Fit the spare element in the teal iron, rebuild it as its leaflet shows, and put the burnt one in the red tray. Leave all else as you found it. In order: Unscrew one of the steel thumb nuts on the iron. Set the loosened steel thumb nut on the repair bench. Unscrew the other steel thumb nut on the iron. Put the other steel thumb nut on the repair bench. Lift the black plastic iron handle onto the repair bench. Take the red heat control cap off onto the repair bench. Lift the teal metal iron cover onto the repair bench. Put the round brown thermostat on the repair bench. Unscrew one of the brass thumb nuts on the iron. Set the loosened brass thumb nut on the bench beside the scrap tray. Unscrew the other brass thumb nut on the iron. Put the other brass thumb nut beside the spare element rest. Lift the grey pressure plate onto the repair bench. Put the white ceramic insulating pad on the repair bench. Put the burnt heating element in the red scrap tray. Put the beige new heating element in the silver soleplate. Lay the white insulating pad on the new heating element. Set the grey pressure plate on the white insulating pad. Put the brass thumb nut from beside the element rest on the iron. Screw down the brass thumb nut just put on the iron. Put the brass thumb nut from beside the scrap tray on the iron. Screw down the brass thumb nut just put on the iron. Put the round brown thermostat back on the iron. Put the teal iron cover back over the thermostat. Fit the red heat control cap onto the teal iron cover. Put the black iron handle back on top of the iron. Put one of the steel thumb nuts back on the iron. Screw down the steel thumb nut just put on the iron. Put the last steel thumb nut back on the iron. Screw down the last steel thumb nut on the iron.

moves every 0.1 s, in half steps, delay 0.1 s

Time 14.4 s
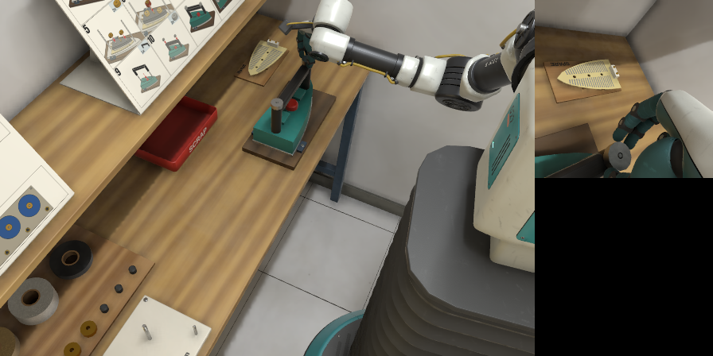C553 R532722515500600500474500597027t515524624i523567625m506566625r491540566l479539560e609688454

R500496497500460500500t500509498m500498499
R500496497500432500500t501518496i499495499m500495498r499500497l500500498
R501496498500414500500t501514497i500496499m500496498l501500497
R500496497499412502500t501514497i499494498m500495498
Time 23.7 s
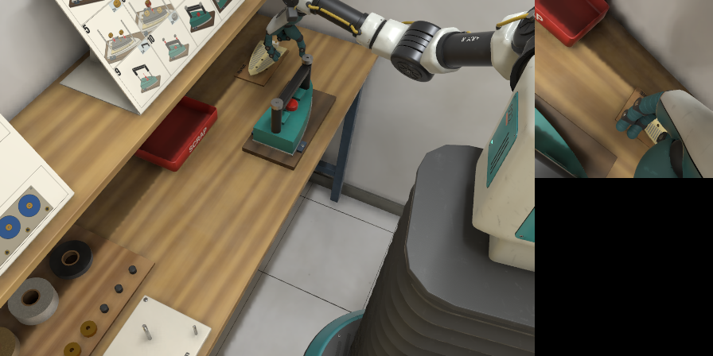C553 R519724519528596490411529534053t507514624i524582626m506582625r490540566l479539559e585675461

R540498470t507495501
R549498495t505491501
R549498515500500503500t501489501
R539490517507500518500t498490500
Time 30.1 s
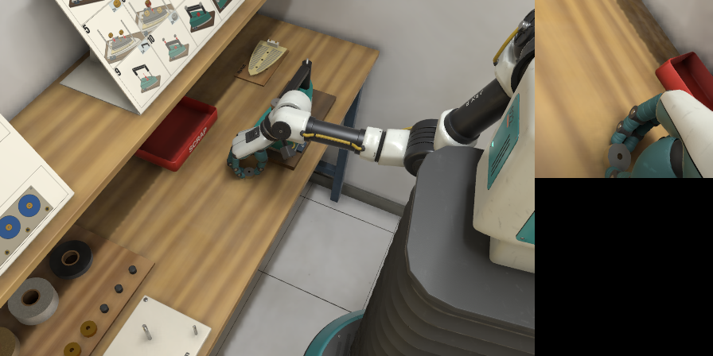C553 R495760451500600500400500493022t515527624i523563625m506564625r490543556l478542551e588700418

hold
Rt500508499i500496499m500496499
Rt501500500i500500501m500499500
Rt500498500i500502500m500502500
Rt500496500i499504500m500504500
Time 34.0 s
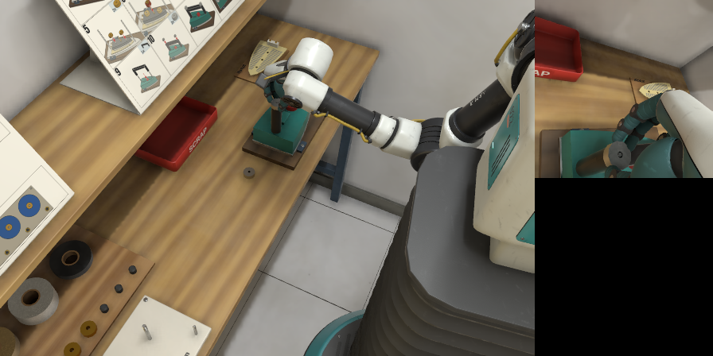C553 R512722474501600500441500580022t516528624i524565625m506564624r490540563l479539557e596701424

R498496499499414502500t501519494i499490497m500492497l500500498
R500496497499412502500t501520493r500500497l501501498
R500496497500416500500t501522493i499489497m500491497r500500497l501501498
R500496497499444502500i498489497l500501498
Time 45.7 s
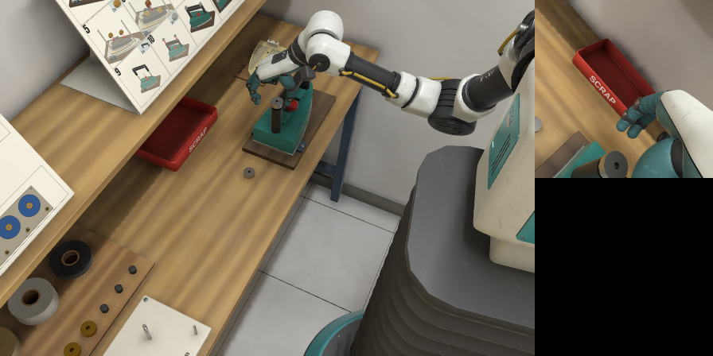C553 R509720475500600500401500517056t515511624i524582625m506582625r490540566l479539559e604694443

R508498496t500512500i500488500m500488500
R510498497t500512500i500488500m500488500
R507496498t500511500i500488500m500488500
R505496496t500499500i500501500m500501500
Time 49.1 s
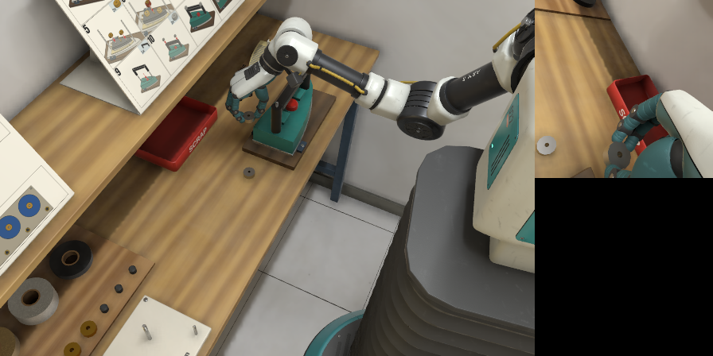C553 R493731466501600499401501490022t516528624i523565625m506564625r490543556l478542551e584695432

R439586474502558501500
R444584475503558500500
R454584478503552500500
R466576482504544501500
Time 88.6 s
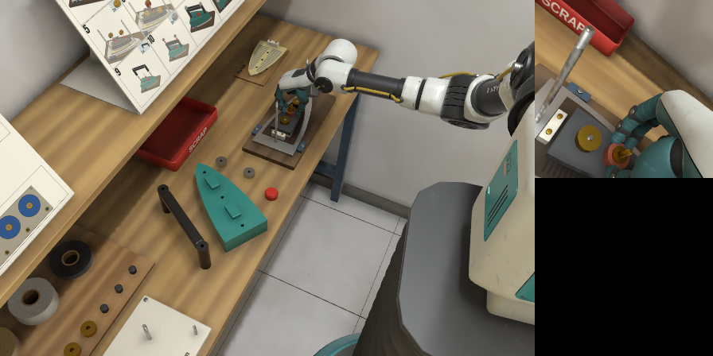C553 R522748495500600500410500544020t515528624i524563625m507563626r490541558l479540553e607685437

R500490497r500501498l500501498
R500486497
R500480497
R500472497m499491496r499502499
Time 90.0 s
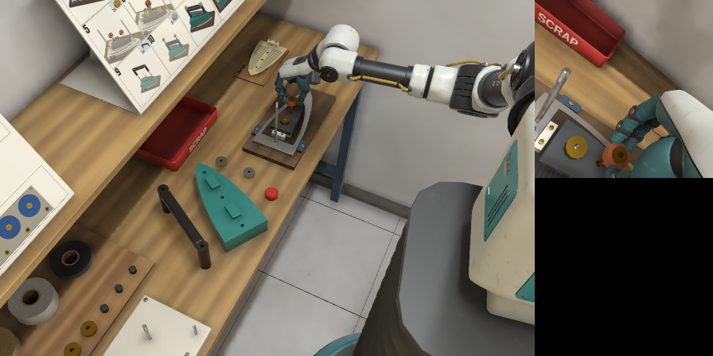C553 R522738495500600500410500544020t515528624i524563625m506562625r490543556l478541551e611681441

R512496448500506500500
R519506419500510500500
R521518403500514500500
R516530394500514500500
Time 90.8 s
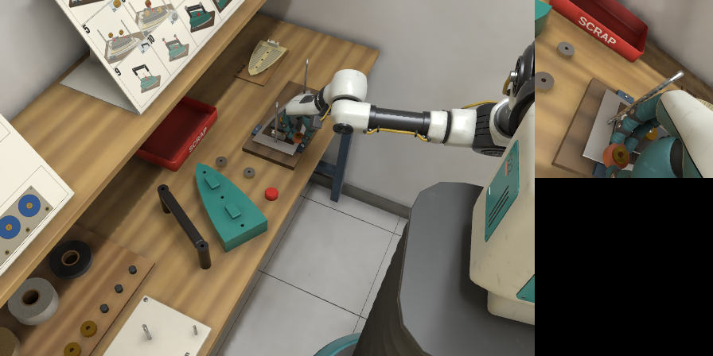C553 R525746463500600500418500557020t515528624i524563625m506562625r490543556l478541551e618697416

R469538406501514498500
R475540423498512499500
R483538447500510500500t503518495m500492497
R492538474
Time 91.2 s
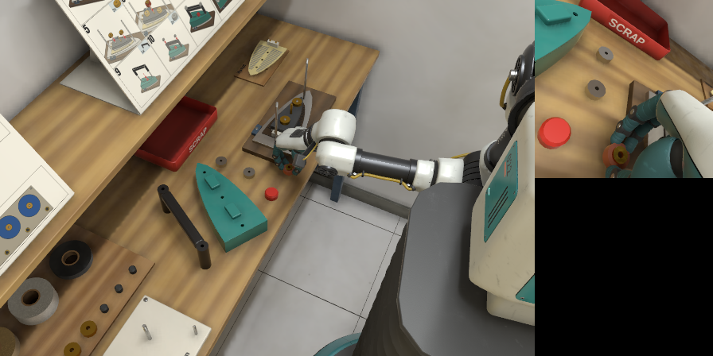C553 R519754447500600500423500564020t515528624i524563625m506562625r490543556l478541551e611704397

R497534490500502500500
R498520499
hold
hold
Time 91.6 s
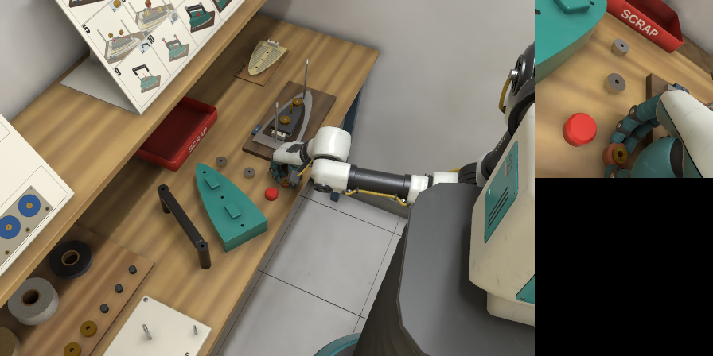C553 R519760445500600500424500566020t516528624i524563625m507562626r490543556l478541551e609704395

hold
Rt501514496i499493498m499494498
Rt500505499i500498499m500498499
Rt500499500i500501500m500501500
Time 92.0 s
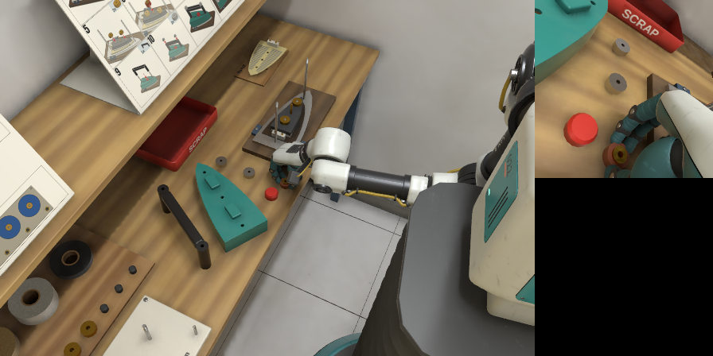C553 R518760444500600500424500566020t516528624i525563625m506563626r490543556l478541551e609704395

Rt500497500i500503500m500503500
Rt500495500i500505500m500505500
Rt500492500i499509500m500510500r500498504l500500503
Rt500495500i499507500m500508500r500499504l500499503
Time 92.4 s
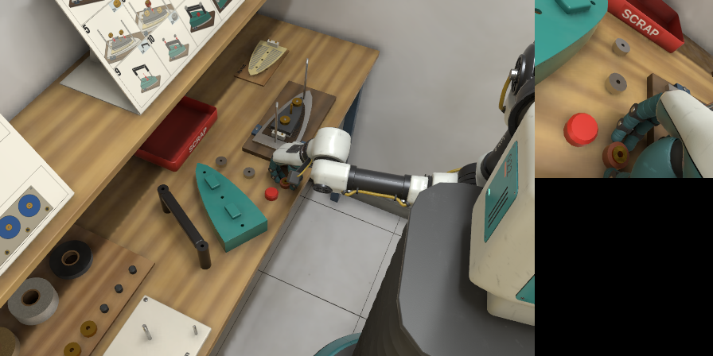C553 R519760444500600500424500566031t515523624i524569625m506568626r490543556l478541551e609704395

Rt500498500i499504500m500504500r500498507l501498506
Rr500500504l500499503
Rt500501500r500500504
R501494498r500500502l500500502
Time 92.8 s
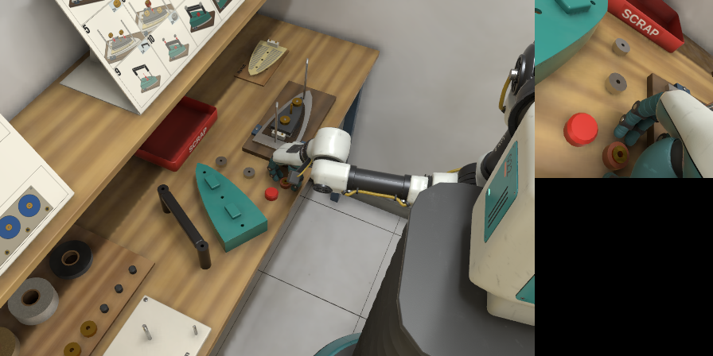C553 R519760444500600500424500566037t515521624i523573625m506573626r490541563l478540556e609704395

R501476498r500500502
R502458504500504500500
R509452527500518503500r500500501l501500501
R519454555501534506500r500499501l501500501
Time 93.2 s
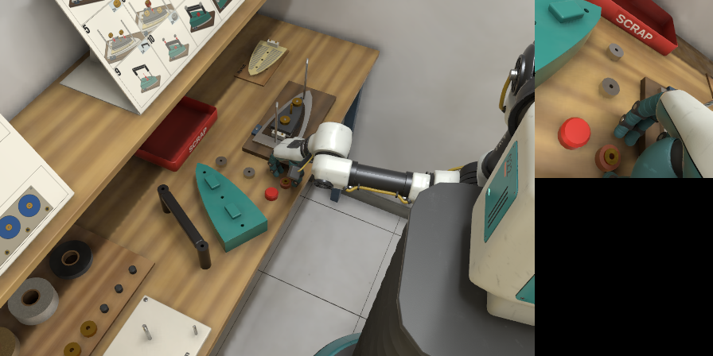C553 R519754446499600500428499569037t515521624i523573625m506573626r490541565l478540558e611704397

R527456581501542508500
R526456595500544507500r500499501l500500501
R516456605500544503500
R497458606500540500500
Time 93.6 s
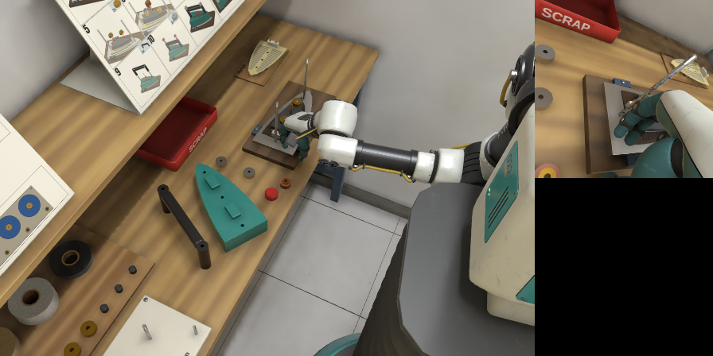C553 R524746465495600501451497587037t515521624i523573625m506573626r490540566l478540559e613700410

R477466603501536496500
R466480595500530493500
R467496570499526492500
R478510546498520493500
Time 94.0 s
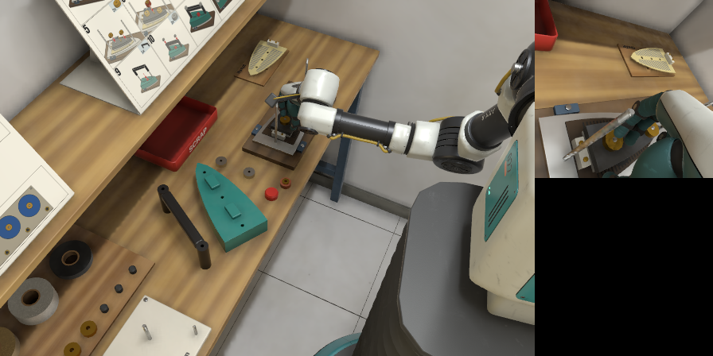C553 R519742484498600501471499596037t515521624i523573625m506573626r490540566l478540559e598696420

R491524518
R498530506
R502524497
hold
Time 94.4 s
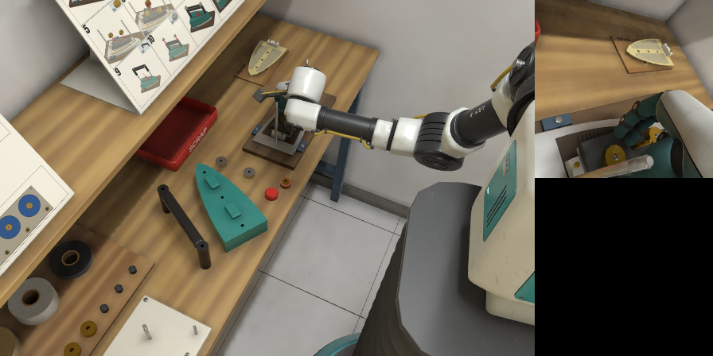C553 R518748486500600500476500597037t515521624i523573625m506573626r490540566l478540559e593696419

R500498497
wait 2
Rt500511500i500489500m500494500
R500496497500498500500
R500496497500496500500t500505500i500495500m500494500
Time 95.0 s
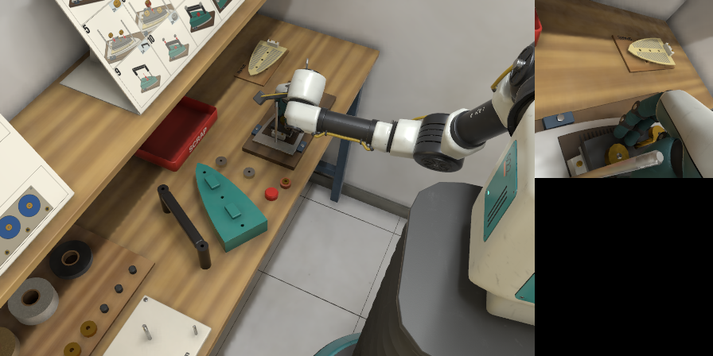C553 R518748486500600500475500597028t515526625i524568626m506570626r490540566l478540559e593696419

R501496498500496500500t500499500i500497500m500494500
R500496500500492500500t500508498i500496499m500496499r500500499
R500496500500484500500t501517495i499491498m500494497r500500497l501500498
R501498498500460500500t501518495
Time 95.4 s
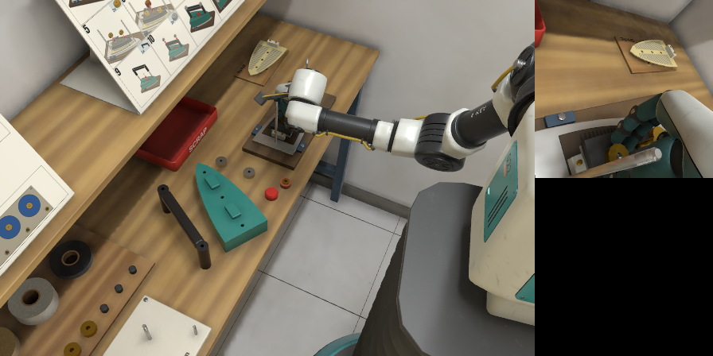C553 R518748486500600500471500596021t516527625i524563625m506564626r490540566l478540559e594695420

R501496498500432500500t501518494i499493497m500495497r500500497l501500497
R501496498500416500500t501519494i499492497m499494497r500500497
R500496500502412501500t501521493i498491497m499493497l501500498
R500494500502412501500t501521493i498490497m499492497r500500497l500500498
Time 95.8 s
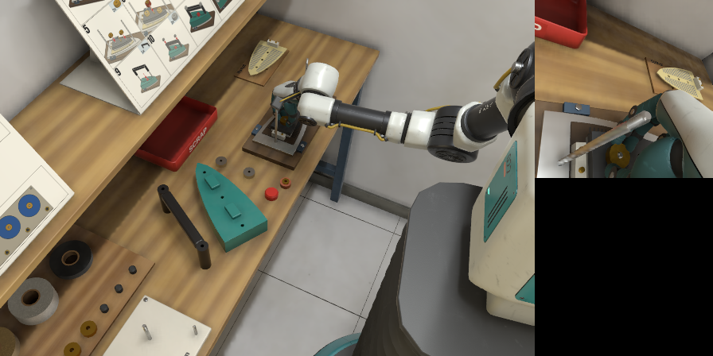C553 R518748486501600500438501578019t516530624i524562625m506564624r490540562l479540556e601694425

R500494500499418502500l500500498
R499494502499444502500r500501497l500500498
R497494500
R498494499502494501500r500501498l500501498
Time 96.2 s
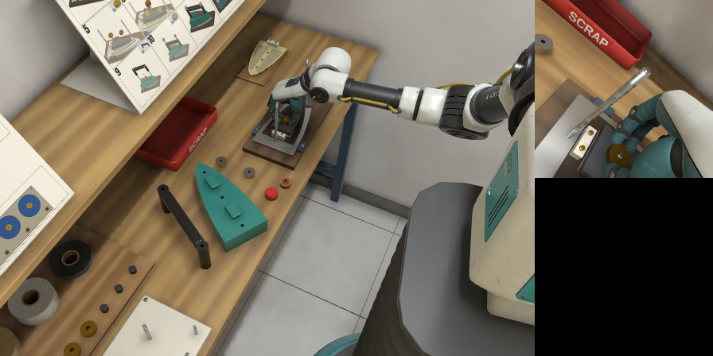C553 R518748486500600500406500535018t517530624i524562625m505563624r490540559l479540554e606687434

hold
hold
R497498500t500512496i499494498m500496498
Rt500501500i500499500m500499500l500499501
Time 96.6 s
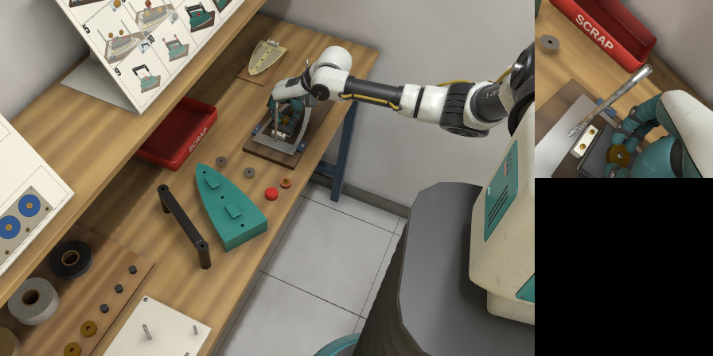C553 R518748486500600500406500534018t517529624i523562625m505563624r490541557l478541552e606687434

R494498501498500499500t500498500i500502500m500502500r500500501
R493498502498500496500t500497500i500505500m500505500
R492498501498500493500t499493500i500511500m500510500r500500502l500500501
R492498501497500490500t499483499i500518500m500517501l501499502
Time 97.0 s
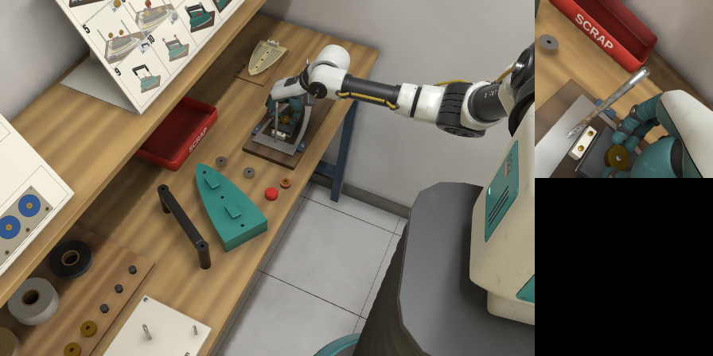C553 R517748487502600499406502534030t517523625i524567625m506568624r490541558l478540553e604687434

R489502502495500486500t498483499r500500502l501498503
R489504502495500484500t499489499i500511500r500500502
R490504500493500482500t499498500i500504500m501503500l500500502
R493504500495500484500t500503500i500501500r500500502l500500502
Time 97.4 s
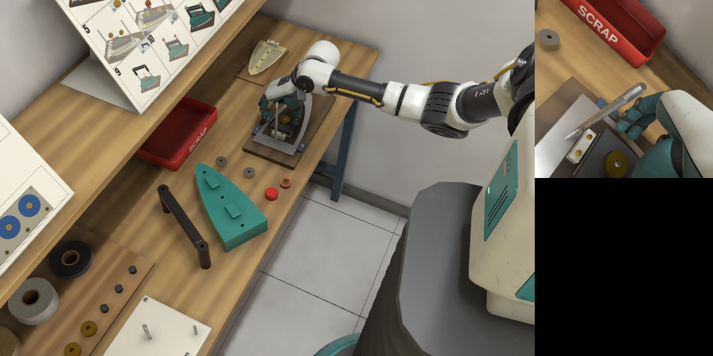C553 R515749487512599495407513534059t515508624i524583625m506581625r490541561l479538556e595687433

R493504500497500485500t500503501r500500502
R493502502497500488500r500500502l501500502
R491498516r500500502
R486496532r500500502
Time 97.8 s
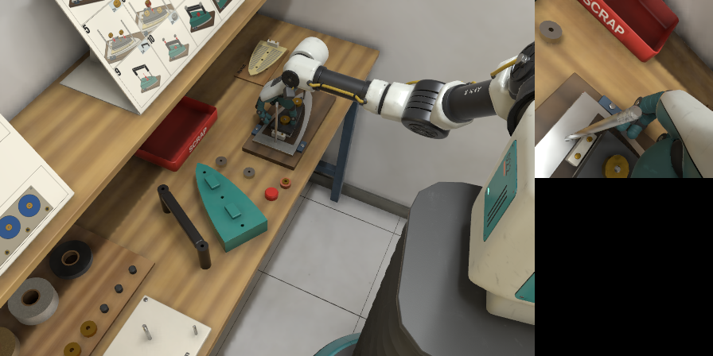C553 R514751489521598492408522533057t515510625i524583625m506582625r490541563l479538558e586685433

R473494532r500500502l500501501
R463494519
R459496494t501504499r500500501
R464496475t503505499
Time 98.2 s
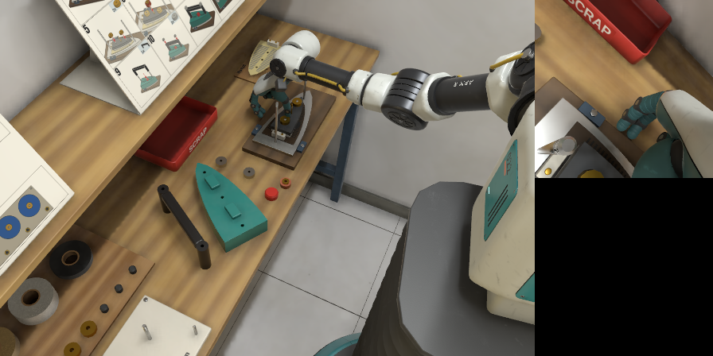C553 R509750494521598492408522533059t512509625i524583625m506582625r490541565l479539559e577681434

R480496460
R501496453t507501500
R525498461t506498501
R540498477
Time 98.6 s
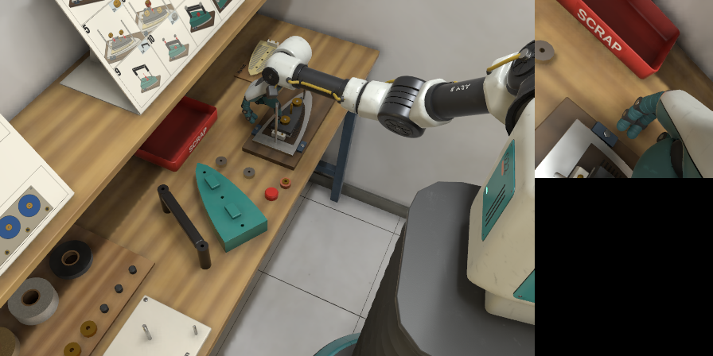C553 R507750486521598493408522533052t517515624i524583625m507582625r490541566l479539559e578685430

R540496500t500496501
R537498518
R519496532t496497500
R503496540t494498500
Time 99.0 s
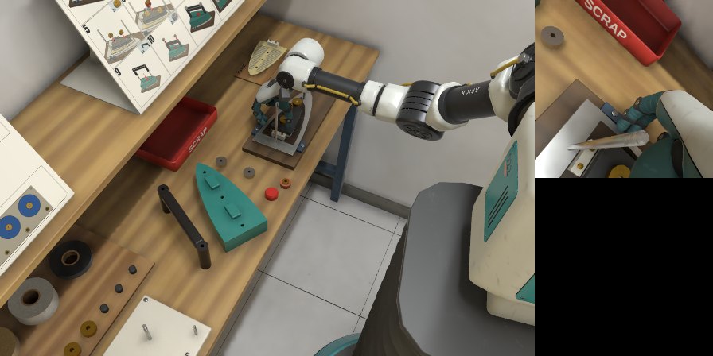C553 R513751488521598492408522534058t520509625i524583625m507582625r490541566l479539559e585685432

R479494534t493501500
R463494522t494505500
R457494497t497506500
R463494477t500506500
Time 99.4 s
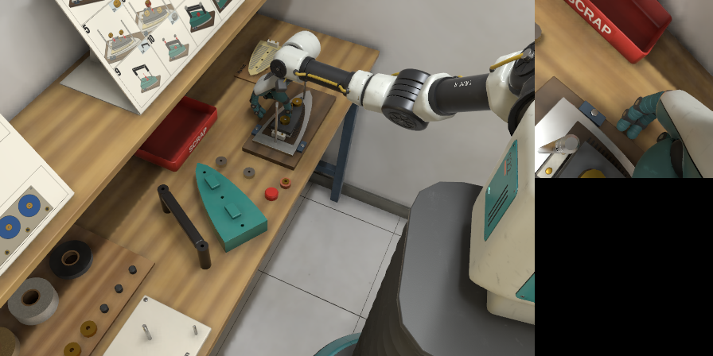C553 R508751493520598492408522534058t511510624i524583625m507582625r490541566l479539559e575680433

R482494461t502504500
R500496454t506502500
R522498459t509499500
R536500472t508494501
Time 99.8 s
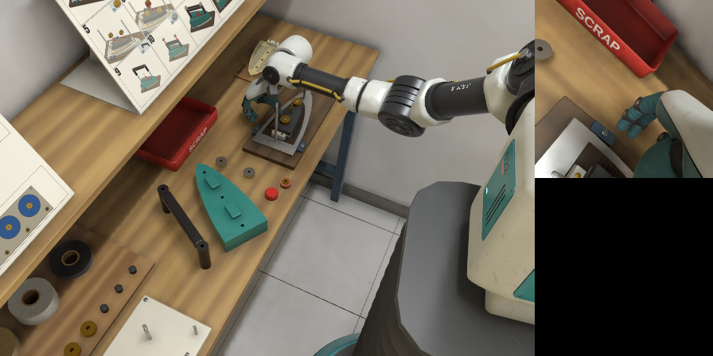C553 R506750487520598493408521533047t513520623i524583625m507582625r490541566l479539559e578685430

R544498496t505490501
R539498517t501488501
R525498534t498490500
R504496541t494493500
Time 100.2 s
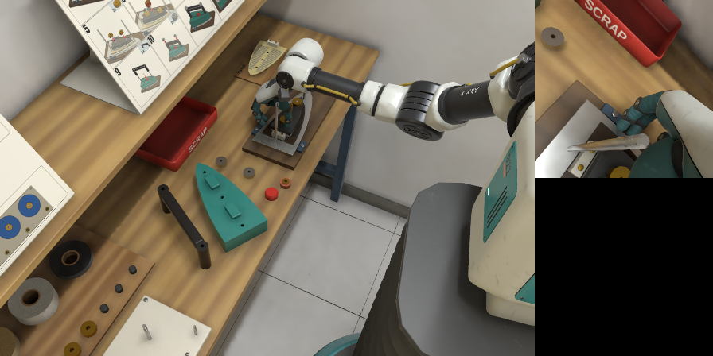C553 R513751487521598493408522534057t522511624i524583625m507582625r490541566l479539559e585686432

R479494534t494498500
R464494518t495502500
R459496494t497504500
R464496475t500507500
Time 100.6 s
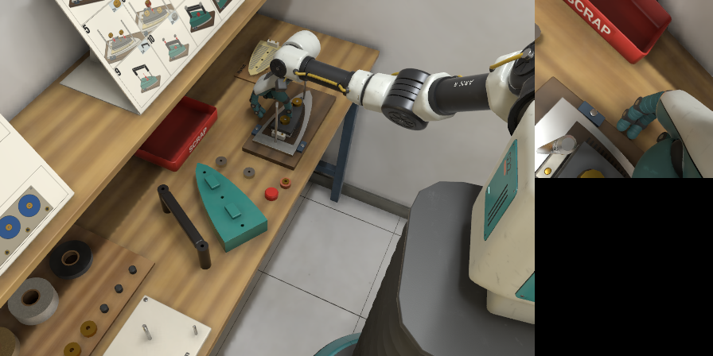C553 R508750494521598492408522534062t511505624i524583625m507582625r490541566l479539559e575680434

R480496460t503507500
R499496452t508506501
R521500456t512502501
R540502470t511495501
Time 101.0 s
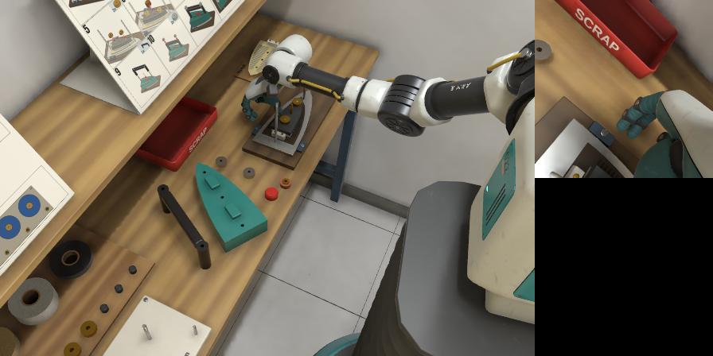C553 R505750488520598493408521533049t510518624i524583625m507582625r490541566l479539559e575683431

R549500495t507492501
R546498512t502491501
R529498515t498493500
Rt496496500
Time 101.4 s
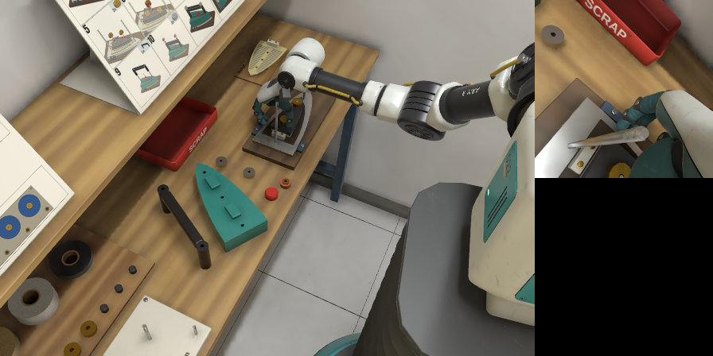C553 R514750488520598493408522534057t520510625i524583625m507582625r490541566l479539559e586686432

Rt496499500
Rt496502500
hold
R500496507
